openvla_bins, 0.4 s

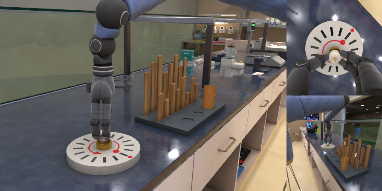R -124 109 824, -2 97 25, -3 25 -97, 28, tips 0 -26 176, 15 24 178, -15 24 178. Base. Camera 423, 2 -96 -28

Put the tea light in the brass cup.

128 132 128 128 128 128 22 128 128 128 128 128 128 128 128 128 128 128 128
